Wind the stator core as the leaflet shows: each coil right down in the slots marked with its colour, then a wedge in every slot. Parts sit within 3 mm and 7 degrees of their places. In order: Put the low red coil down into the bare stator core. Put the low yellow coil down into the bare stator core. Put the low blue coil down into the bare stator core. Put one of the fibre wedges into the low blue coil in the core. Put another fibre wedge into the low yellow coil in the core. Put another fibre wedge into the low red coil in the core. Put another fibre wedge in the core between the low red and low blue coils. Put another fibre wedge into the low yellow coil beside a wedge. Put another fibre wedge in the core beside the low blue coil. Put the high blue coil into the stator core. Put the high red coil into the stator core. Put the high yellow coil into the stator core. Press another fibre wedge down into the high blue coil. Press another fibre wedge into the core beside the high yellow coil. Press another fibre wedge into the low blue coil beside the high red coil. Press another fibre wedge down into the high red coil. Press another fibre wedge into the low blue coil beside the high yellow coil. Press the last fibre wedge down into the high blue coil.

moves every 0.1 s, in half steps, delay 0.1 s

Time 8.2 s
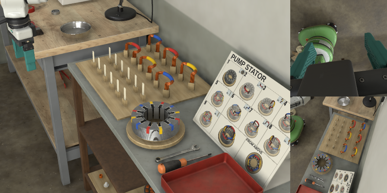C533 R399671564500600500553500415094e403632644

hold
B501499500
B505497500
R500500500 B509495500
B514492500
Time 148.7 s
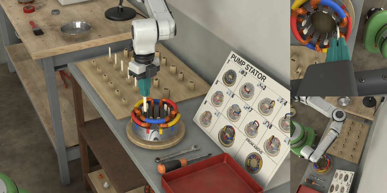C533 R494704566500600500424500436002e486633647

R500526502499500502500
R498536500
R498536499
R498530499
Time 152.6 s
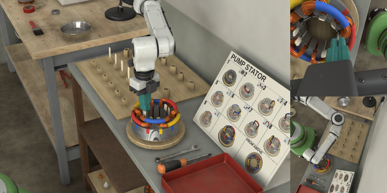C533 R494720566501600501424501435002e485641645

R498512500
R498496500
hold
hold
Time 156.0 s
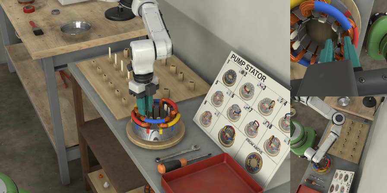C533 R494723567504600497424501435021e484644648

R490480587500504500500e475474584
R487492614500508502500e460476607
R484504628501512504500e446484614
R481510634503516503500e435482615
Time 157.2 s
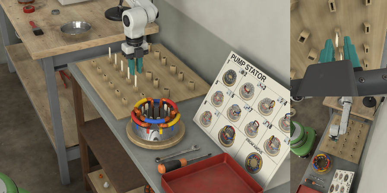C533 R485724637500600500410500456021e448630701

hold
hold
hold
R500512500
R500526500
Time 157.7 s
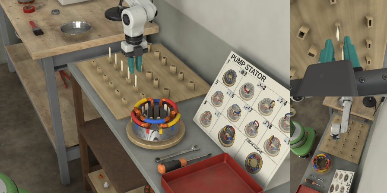C533 R485724640500600500410500457021e444630703

R500532500
R502530500
R500518498
R500506500
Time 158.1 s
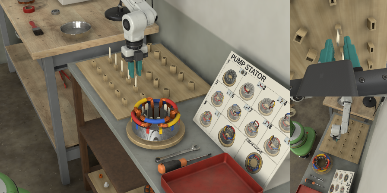C533 R485730640500600500410500457021e445634702

hold
hold
R500500500500498502479
hold
R500500498500500500500
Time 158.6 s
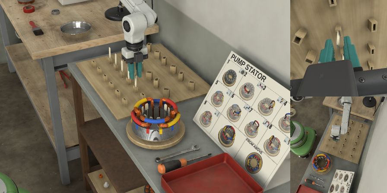C533 R485731640500600500410500456021e445635702

hold
hold
hold
hold
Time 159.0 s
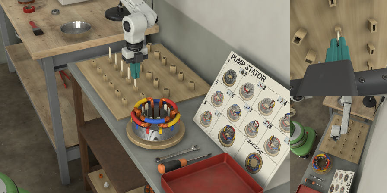C533 R485731640500600500410500456003e445635702

hold
R500488500
R500468500e499474504
R500440500e498456507
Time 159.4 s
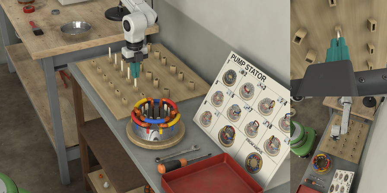C533 R485729640500600500410500456002e445634702

R500414500e494442508
R502408483500502500500e504440501
R505418453500504500500
R507438418500508502500
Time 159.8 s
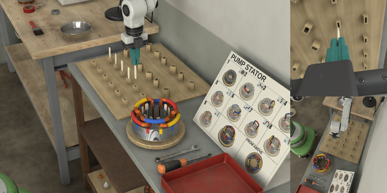C533 R485712638500600500410500457002e445623703

R510458390500512500500
R512476373500516500500e597500418
R513486367500516500500e601504401
R513494367500516500500e594510395
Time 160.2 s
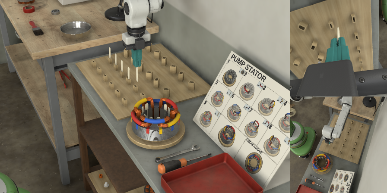C533 R487704614500600500406500466002e460620691

R513498367500516500500e583518393
R511500370498516499500e572516390
R510500374498514499500
R509500393500512500500
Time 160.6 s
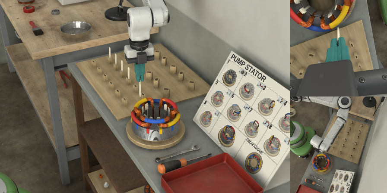C533 R490704587500600500403500477002e478623669

R508500422500508500500
R505500453
R502500481498502499500
hold
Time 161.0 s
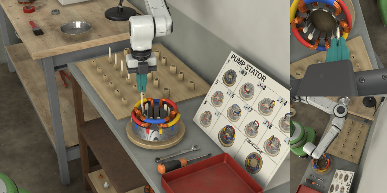C533 R491704572500600500402500481002e485626653

hold
hold
R500514500
R500528500502502500500
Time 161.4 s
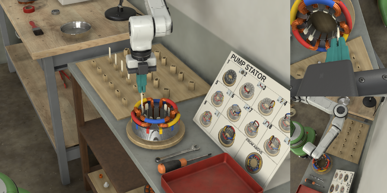C533 R491705572500600499402500482002e485626652

R500536498
R500534498500500500500
R500526500
R500516500
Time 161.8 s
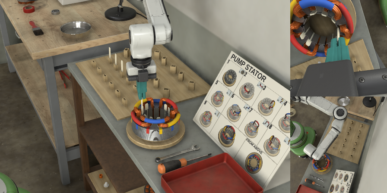C533 R491712572500600500402500482002e486630651

hold
hold
hold
R499502502
R499506502
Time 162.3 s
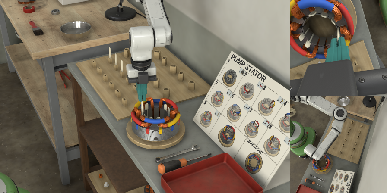C533 R491713572500600500402500482002e485632651

R500506502
R502506500
R502508500
R500516500
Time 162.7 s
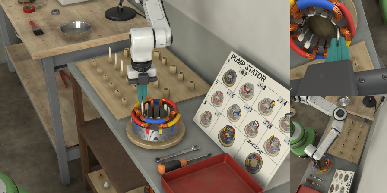C533 R492715572500600500402500482002e485633651

R500532500e501512494
R498546500
R498542499
R498530499
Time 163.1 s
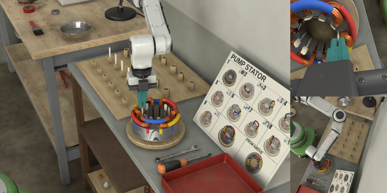C533 R491722572500600500402500482002e485636650

R500514500
hold
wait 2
R500500500500500500519
hold
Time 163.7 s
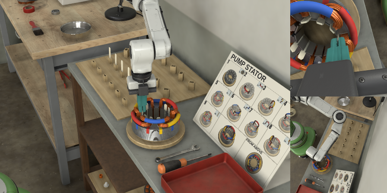C533 R491725572500600500402500482002e485638650

hold
hold
R496500499
hold
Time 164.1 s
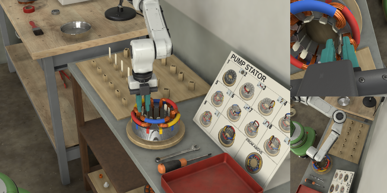C533 R493725573501600500402501482020e485638650

R490494500
R488478503
R488468526
R491470562500498502500e482472562
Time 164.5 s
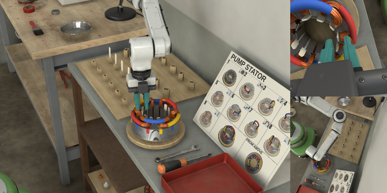C533 R491722573500600500402500483021e485637651

R485482596500494502500e467470593
R480496618500490500500e451480605
R478506627500488500500e437486614
R478510629500488500500e428486610
